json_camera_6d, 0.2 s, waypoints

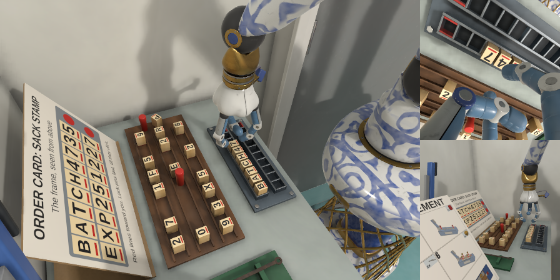R 49 -12 675, -3 68 74, 39 69 -62, 36, tips 0 29 102, 21 12 146, -22 12 147. Base. Camera 568, 1 -68 -73
{"arm": {"position": [0.049, -0.012, 0.675], "rotation": [0.921, -0.271, 0.280, 0.389, 0.686, -0.615], "gripper": 0.036, "thumb": [0.000, 0.029, 0.102], "index": [0.021, 0.012, 0.146], "middle": [-0.022, 0.012, 0.147]}, "base": [0.000, 0.000, 0.000]}

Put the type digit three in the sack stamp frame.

{"arm": {"position": [0.026, 0.048, 0.607], "rotation": [0.917, -0.275, 0.289, 0.397, 0.687, -0.609], "gripper": 0.036, "thumb": [0.000, 0.028, 0.102], "index": [0.021, 0.012, 0.146], "middle": [-0.022, 0.012, 0.147]}, "base": [0.000, 0.000, 0.000]}
